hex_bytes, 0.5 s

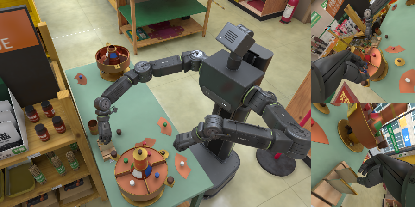R -256 1049 697, -28 95 -13, 44 0 -90, 12, tips 12 27 104, 20 51 105, 5 52 105, -8 34 56, -18 33 50. L 123 857 536, 0 100 0, 99 0 -10, 10, tips 12 -28 104, 20 -51 105, 6 -51 105, -9 -34 56, -19 -34 49. Base. Camera 1170, 1 74 68, 100 -1 0

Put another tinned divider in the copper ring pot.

85480A9038067F57FCD98800800800800800800800800800800800800800800800800800800800800800DEB800800800800800800800800800800800800800800800800800800
